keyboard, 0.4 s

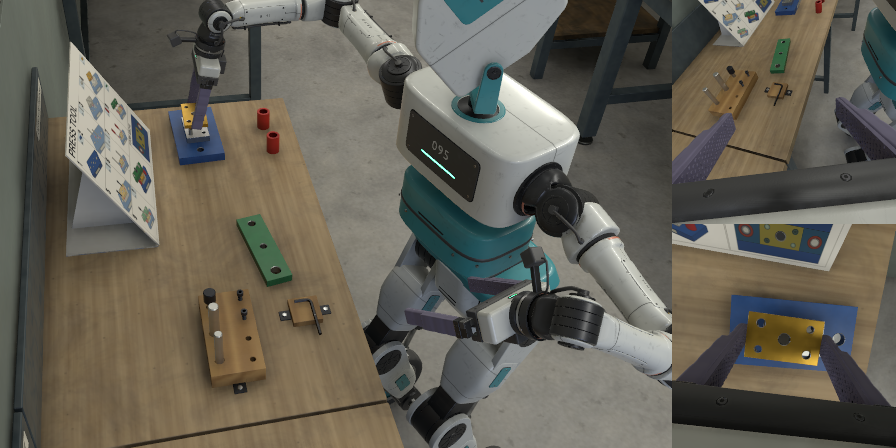R -273 1129 1608, -22 97 -5, -23 0 97, 92. L 232 939 856, -53 57 63, 80 7 60, 128. Base. Camera 1220, 4 68 74, 100 -6 0

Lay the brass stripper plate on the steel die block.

R> a2 f11 w13 q2 x10
